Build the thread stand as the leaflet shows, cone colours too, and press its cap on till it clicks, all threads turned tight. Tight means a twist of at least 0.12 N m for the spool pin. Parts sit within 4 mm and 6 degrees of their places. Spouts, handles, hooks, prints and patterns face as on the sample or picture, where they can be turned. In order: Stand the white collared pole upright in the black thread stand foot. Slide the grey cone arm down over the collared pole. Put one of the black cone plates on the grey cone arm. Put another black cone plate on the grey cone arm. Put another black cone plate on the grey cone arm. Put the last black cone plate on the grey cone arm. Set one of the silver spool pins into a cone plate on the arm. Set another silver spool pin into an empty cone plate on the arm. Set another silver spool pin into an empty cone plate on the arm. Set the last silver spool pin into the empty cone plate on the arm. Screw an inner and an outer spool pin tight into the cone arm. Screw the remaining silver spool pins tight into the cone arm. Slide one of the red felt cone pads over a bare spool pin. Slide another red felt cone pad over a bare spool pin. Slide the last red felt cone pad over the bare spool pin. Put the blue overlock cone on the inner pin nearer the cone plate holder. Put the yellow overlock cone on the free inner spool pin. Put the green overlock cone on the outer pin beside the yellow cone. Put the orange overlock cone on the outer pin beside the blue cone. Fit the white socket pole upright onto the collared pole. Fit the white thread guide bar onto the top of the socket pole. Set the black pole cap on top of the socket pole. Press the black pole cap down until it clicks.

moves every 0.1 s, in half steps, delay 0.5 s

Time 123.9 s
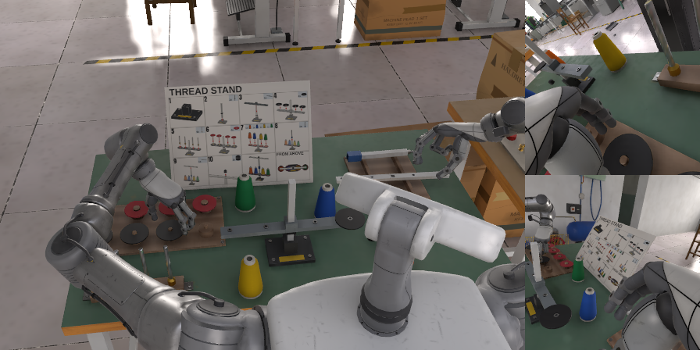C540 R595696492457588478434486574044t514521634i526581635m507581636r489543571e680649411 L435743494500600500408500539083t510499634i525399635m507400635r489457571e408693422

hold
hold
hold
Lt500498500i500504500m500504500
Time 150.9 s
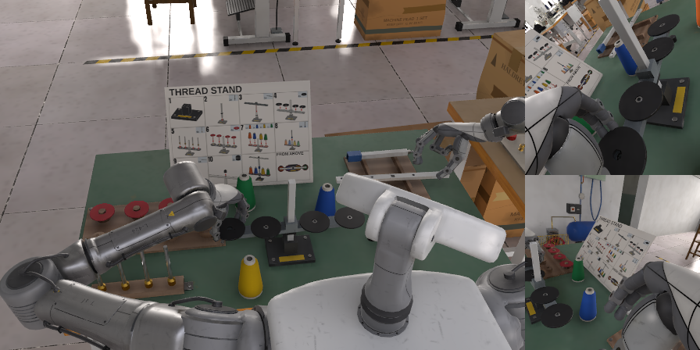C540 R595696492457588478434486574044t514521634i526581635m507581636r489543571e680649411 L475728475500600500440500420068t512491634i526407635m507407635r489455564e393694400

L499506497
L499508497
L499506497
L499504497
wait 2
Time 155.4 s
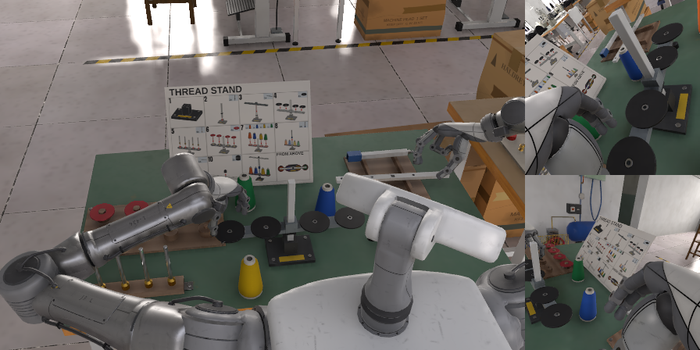C540 R595696492457588478434486574044t514521634i526581635m507581636r489543571e680649411 L475722475500600501440501420082t511498634i526400635m507400635r489457571e393691400

Lt499510499i493491499m500543452
Li495495498m502524461
hold
Lm500502493
Lm500500495
Lt501497501i500499500
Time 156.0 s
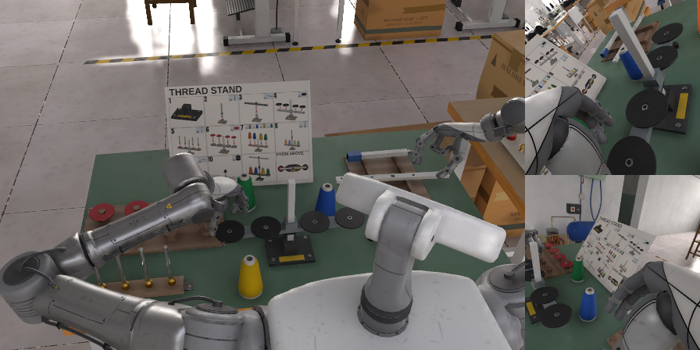C540 R595696492457588478434486574044t514521634i526581635m507581636r489543571e680649411 L475723475500600501440501420074t509505634i520391636m505440614r489457571e393691400

L499490497t501493501i500502500
L498482496500502500500t502490501i500506500
L493478496499504497500t502490500i500509500
L486478496498506496500t502491499i500510499
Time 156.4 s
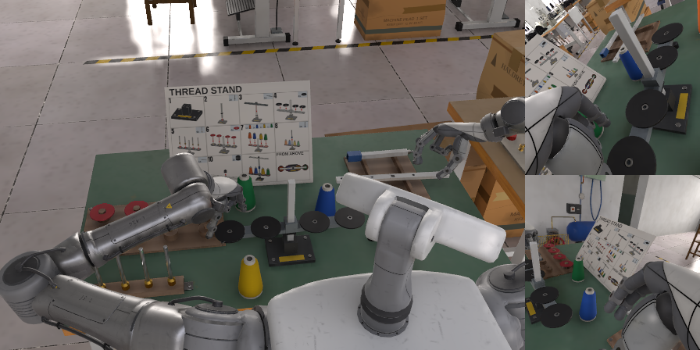C540 R595696492457588478434486574044t514521634i526581635m507581636r489543571e680649411 L475723475500600501440501420071t509510633i516392636m506454583r489457571e393691400

L476486492496510495500t502491500i500510500
L471494489495512492500t502491500i500510500
L468502487494516491500t502490500i500510500
L463510487492518490500t502490500i500510500
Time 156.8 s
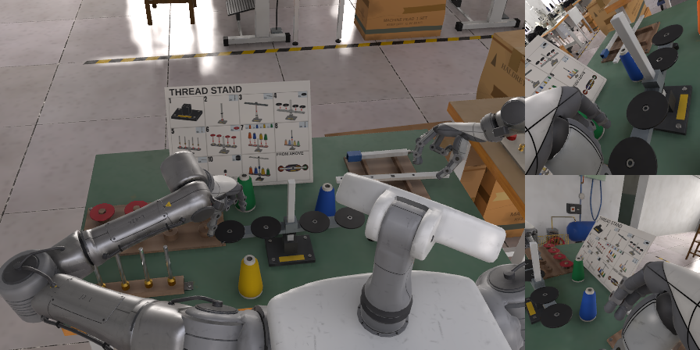C540 R595696492457588478434486574044t514521634i526581635m507581636r489543571e680649411 L475720475500600500439501420060t510501634i517397636m506453580r489457571e392689400

L462512489492518490500t502490500i500511500
L462514489491516492500t502492500i500511500
L463516487491518492500t501493500i499505500
L463516487491518492500t501497500
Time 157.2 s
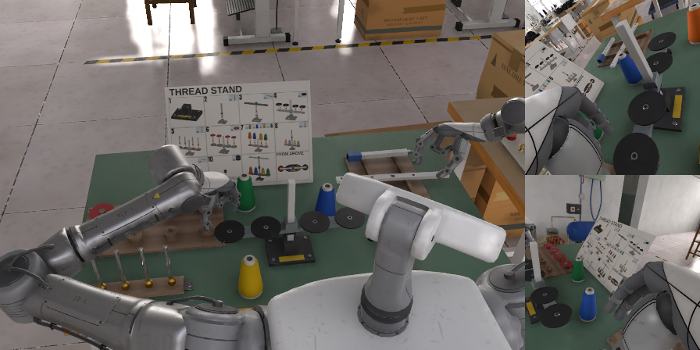C540 R595696492457588478434486574044t514521634i526581635m507581636r489543571e680649411 L470718473505600497433501425042t512490634i517410636m506453580r489457571e389685394

L465514488491516492500i500506499m500500499r500500499
L467514489490516494500t500501500i500503500m500499500r500500501
L467516489491516495500t500498500
L467516489491518495500t500498500i500501500m500500501r500500501
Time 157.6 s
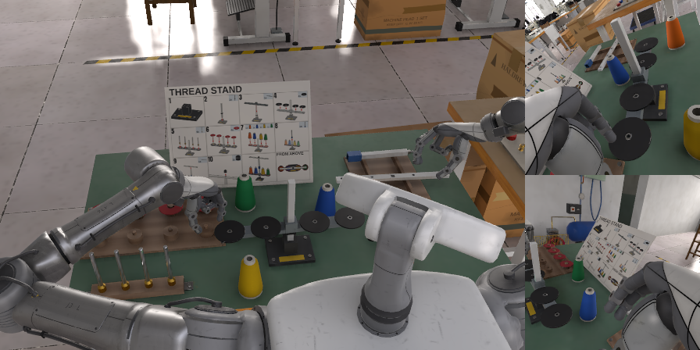C540 R595696492457588478434486574044t514521634i526581635m507581636r489543571e680649411 L463721471511599490424502435023t514478634i517424636m506453580r489457571e387684389

L465516488490518494500t501494499i501506498m500500498r500500498
L462516489489518495500t500498500i500500499m500500501r500500499
L463518487489518495500t500499500i500501500m500500501
L466518486489516495500t500497500i500502500m500500498r500500498
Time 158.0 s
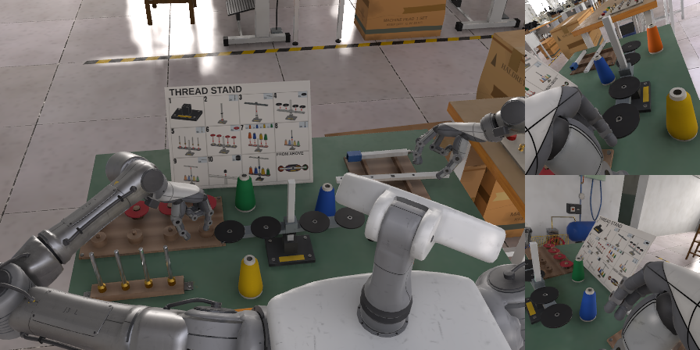C540 R595696492457588478434486574044t514521634i526581635m507581636r489543571e680649411 L455725468515597482417502445020t514476634i516427636m507453580r489457571e387685388

L471518487489516495500t500497499r500500497
L472522485489516498500t500501500i499497500m500500501r500500501
L476534478491514499500
L483544471492512497500i499496501
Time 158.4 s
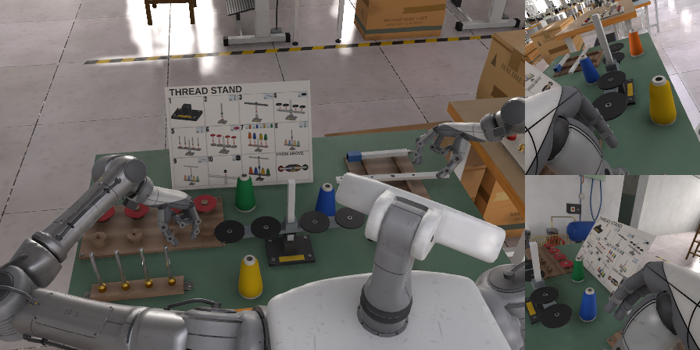C540 R595696492457588478434486574044t514521634i526581635m507581636r489543571e680649411 L448729466516595473410503456015t515472634i517429634m507453580r489457570e387688389

L495542471494508499500r500500501
L501534475
L505520484e499502494
L503506492
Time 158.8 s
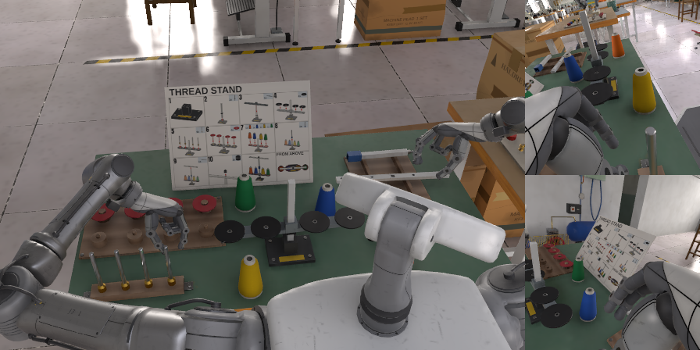C540 R595696492457588478434486574044t514521634i526581635m507581636r489543571e680649411 L441734462515592464406503467014t515471633i517429635m507453579r489457570e388691391

hold
hold
hold
hold
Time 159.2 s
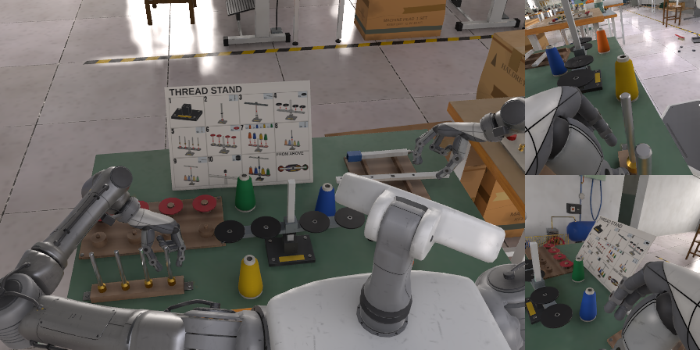C540 R595696492457588478434486574044t514521634i526581635m507581636r489543571e680649411 L440742457514590460404503472017t515473634i516426636m507453580r489457571e388693388

L504510490t500499501i500502500
L506522483t500499500i500503499
L504524482501500498500t500494499i501507498m500500497r500500498
L504518486t500499500i500501500m500499500r500500501
L503510492t500496500i500503500m500500499r500500499
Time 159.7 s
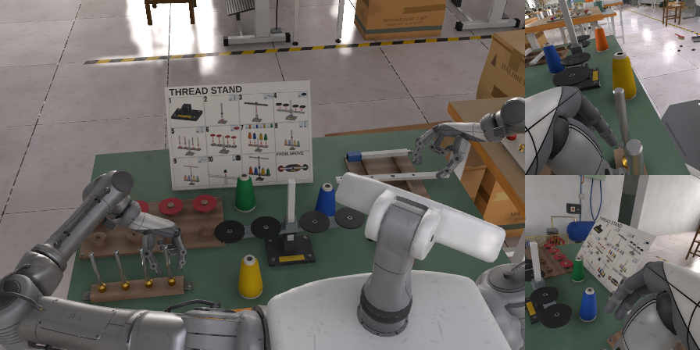C540 R595696492457588478434486574044t514521634i526581635m507581636r489543571e680649411 L440743456514591460404502472017t515473634i516426636m507453580r489457571e388693388

Lt500496500i500503500m500500497r500499497
Lt500501500i500499500m500500501r500500501
Lr500500502
hold
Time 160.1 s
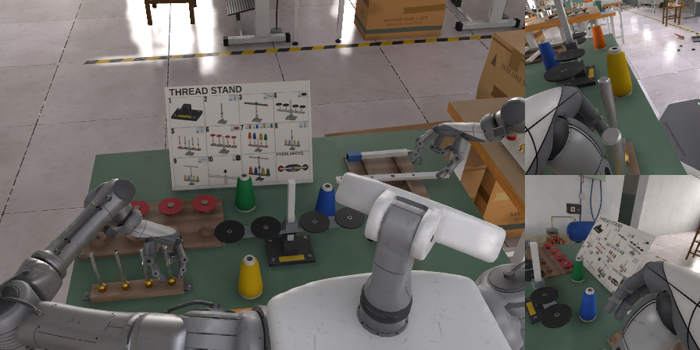C540 R595696492457588478434486574044t514521634i526581635m507581636r489543571e680649411 L441747453515591460404503471011t515469634i517431634m507453579r489457570e388695385

Lt500500501i500500501
Lt501497501i500503501
Lt501496500i500504500
L499500497t501494500i500507500
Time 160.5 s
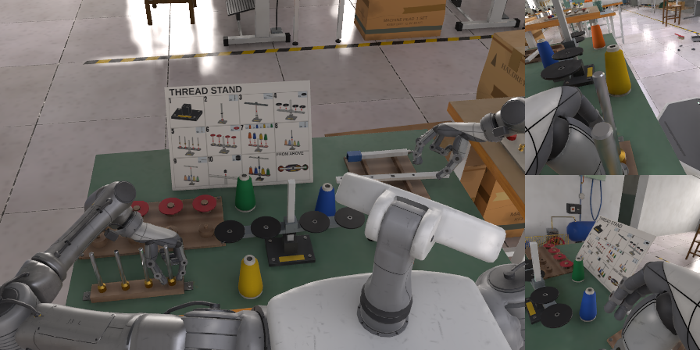C540 R595696492457588478434486574044t514521634i526581635m507581636r489543571e680649411 L441748453515591460404503472011t515469634i517430635m507453579r489457571e388695385

Lt500497500i500507500
Lt500500499i500504500
Lt500495498i501505498r500500499
Lt501490497i502508496m500500497r500500497
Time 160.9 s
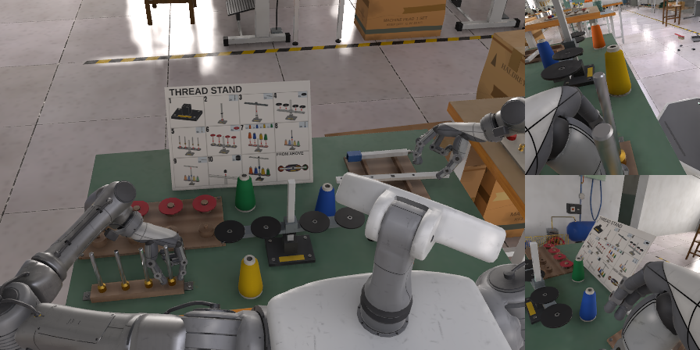C540 R595696492457588478434486574044t514521634i526581635m507581636r489543571e680649411 L441748453515591460404503472009t516468635i517431636m507453580r489456571e388695385

L501498498t501491498i501505498
L501486498t500493499i500504499m500500496r500500497
L501470498t500494499m500500497r500500497
L504454500t500495499m500500497r500500497
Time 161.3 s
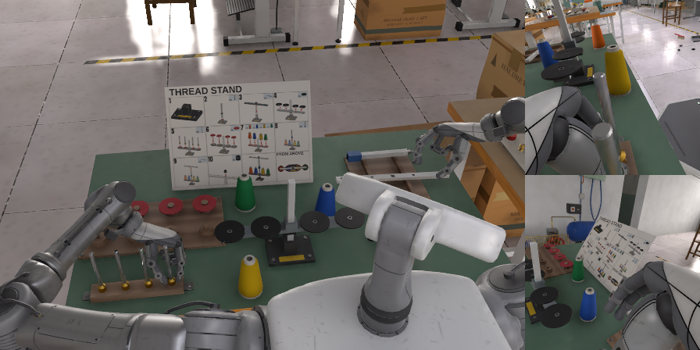C540 R595696492457588478434486574044t514521634i526581635m507581636r489543571e680649411 L441748453515591460404503472007t516467634i517435636m507453580r489456571e388695385

L515444502m500500497r500499497
L539430510
L561418519499500497500t500494498i501507498m500500498
L580420523500500496500t500492498i501508498m500500498r500499498
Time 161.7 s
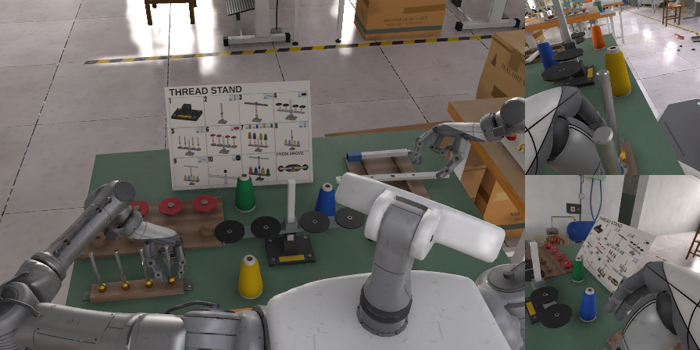C540 R595696492457588478434486574044t514521634i526581635m507581636r489543571e680649411 L441745453515591460404503472006t516466634i517434636m507452576r489456567e387693385

L589426524500500496500t501491497i502509497m500500497e521490558
L594432523500500496500t501490497i502510497m500500497r500499497e525488562
L597432522500498496500t501489497i502511496m500500497
L596434519t501488497m500499498r500499498
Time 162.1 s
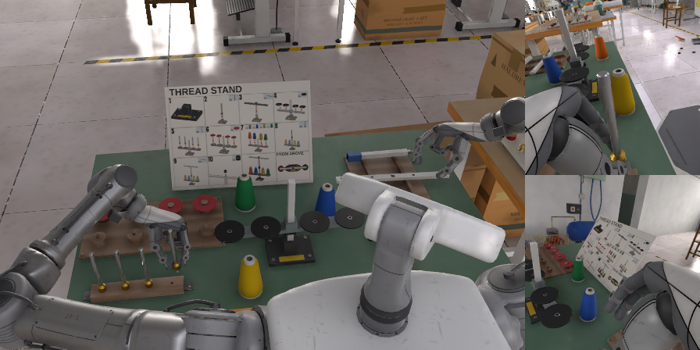C540 R595696492457588478434486574044t514521634i526581635m507581636r489543571e680649411 L449731456515591460404504472006t516466634i517434636m507452573r489455564e388689389

L597434518t501488497
L595434517499498497500t501488497m500499499
L597436515t501488497
L603444516501498498500t501489497
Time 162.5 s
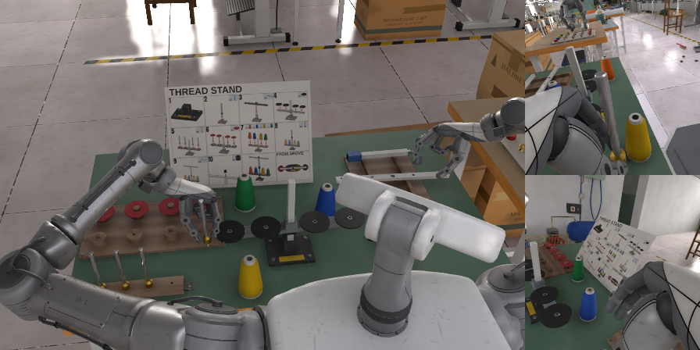C540 R595696492457588478434486574044t514521634i526581635m507581636r489543571e680649411 L469716461517590460404506472006t516466634i517435636m507452570r489454561e393687402

L606452519t501489497
L607466524502498501500t501489497e568482573
L609482530t501488497e573486569
L608500534502498501500
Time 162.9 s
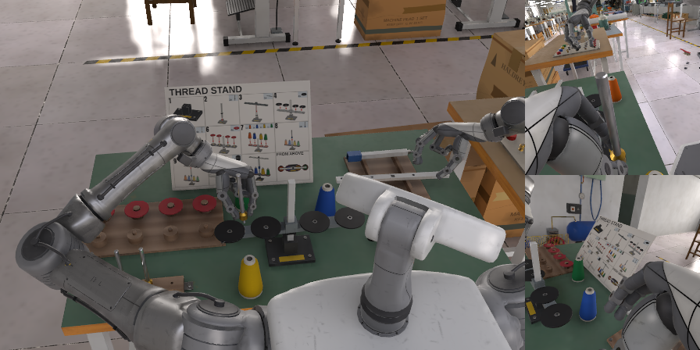C540 R595696492457588478434486574044t514521634i526581635m507581636r489543571e680649411 L490702465518590460405506471006t516465634i517435635m507451568r489453560e402684417

L606514537502498501500
L601530539502498501500
L597544541502498501500
L587558537502498501500
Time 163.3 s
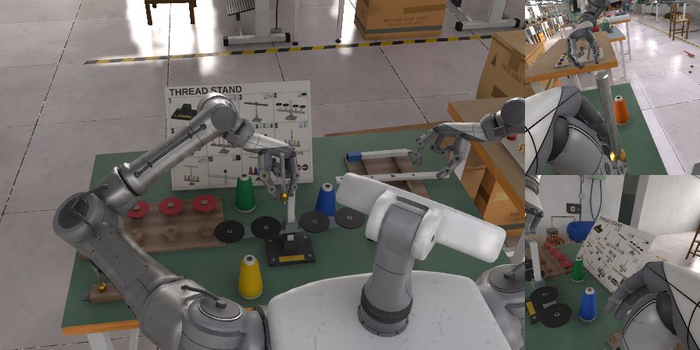C540 R595696492457588478434486574044t514521634i526581635m507581636r489543571e680649411 L514694471517590460405505470006t516465634i517435635m507451568r489453560e416680433

L576570533
L554572526503498499500
L533572518e534532507
L514562508
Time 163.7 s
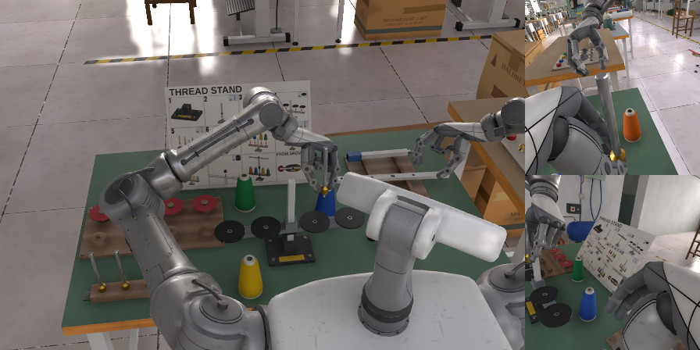C540 R595696492457588478434486574044t514521634i526581635m507581636r489543571e680649411 L536700480516590460405503470006t516465634i517435635m507451568r489453560e435681445

L503546502
L498524499
L497510498
hold
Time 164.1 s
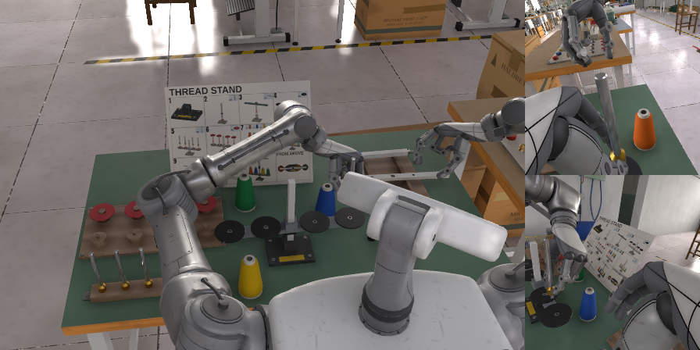C540 R595696492457588478434486574044t514521634i526581635m507581636r489543571e680649411 L550715486516590460405503469006t516465634i517435635m507451568r489453560e448688449

hold
L498498499
hold
hold
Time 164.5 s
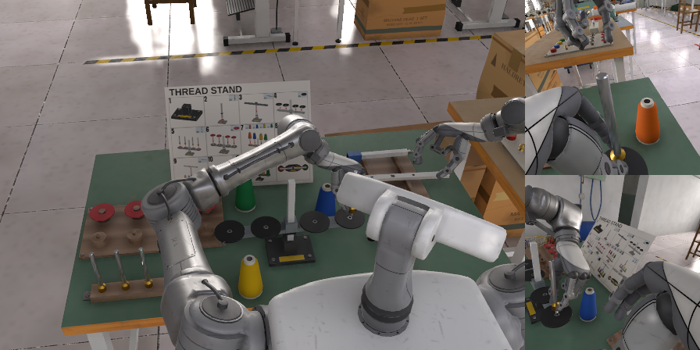C540 R595696492457588478434486574044t514521634i526581635m507581636r489543571e680649411 L550722486516591461405503469006t516465634i517435635m507451568r489453560e448691449

L496498500500500504500
L494500501497500508500
L497504501497500505500
L498506499
L499508497
L499510497
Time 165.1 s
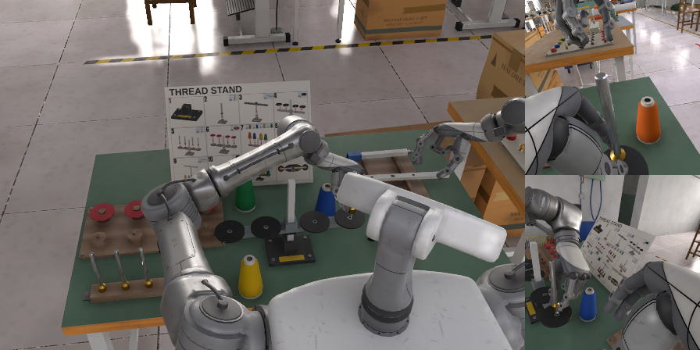C540 R595696492457588478434486574044t514521634i526581635m507581636r489543571e680649411 L550722487516591461405503469006t516465634i517435635m507451568r489453560e448691449

L499510497
L498508499
L497504498
L498500496
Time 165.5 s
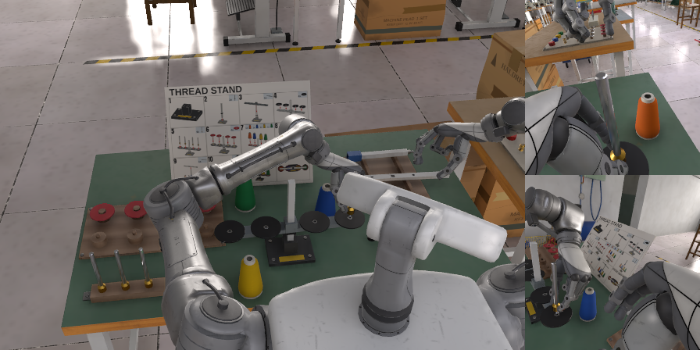C540 R595696492457587478434486574044t514521634i526581635m507581636r489543571e680649411 L550723487513590459405499469006t516465634i517435635m507451568r489453560e449691449

hold
L499498497
hold
hold
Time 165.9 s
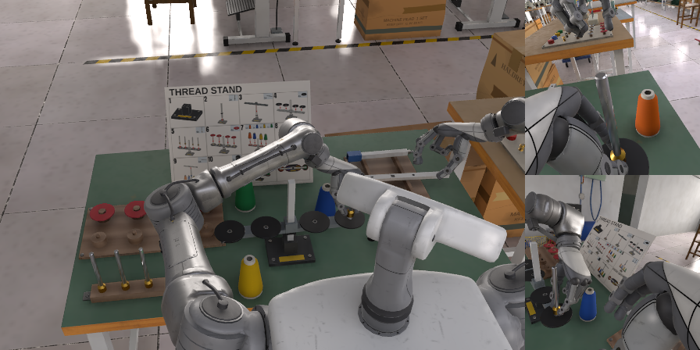C540 R595696492457588478434486574044t514521634i526581635m507581636r489543571e680649411 L550726487513590459405499469006t516465634i517435635m507451568r489453560e449692449

Lt501491498i501508498
Lt500497499i500503499
Lt500501500i500499500
hold
Lt500501500i500499500
hold
Lt500503500i500497500
Lt499506500i500494500m500501503r500501503
Lt499505500i499495500m500501504r500501506
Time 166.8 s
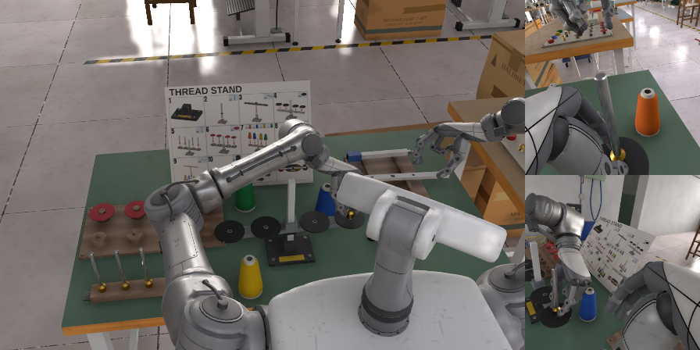C540 R595696492457588478434486574044t514521634i526581635m507581636r489543571e680649411 L550726487513590459405499469008t516467635i517433636m507451568r489453560e449692449

Lm500502508r500501506
Li499499500m499501508r500501506
Lm500502505r500502505
L497496501m500500502
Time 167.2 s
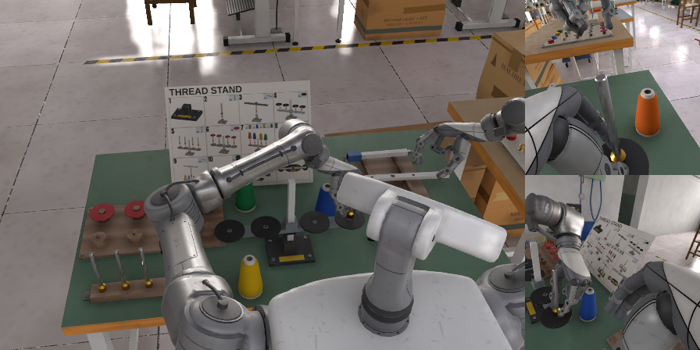C540 R595696492457588478434486574044t514521634i526581635m507581636r489543571e680649411 L550726487513590459405499469011t515469635i517431636m507451568r489453560e449692449

L491478511m500500502r500501502
L480460521
L453456523500502500500
L424462517499506502500m500499501
